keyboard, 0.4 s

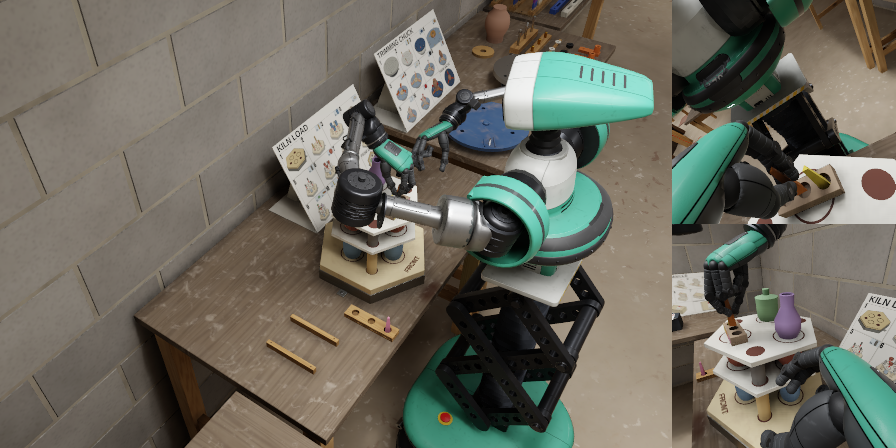R 261 1090 1396, -3 72 -69, -96 -21 -18, 48, tips 15 15 125, 24 79 125, 6 78 125, -10 40 66, -22 39 60. L 146 1031 1219, 6 100 -6, -88 9 46, 0, tips 15 -42 124, 24 -54 125, 7 -56 125, -10 -40 64, -21 -40 58. Base. Camera 1322, -1 68 73, 100 1 0

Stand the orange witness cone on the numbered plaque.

R> x1 L> f1 k1 l1
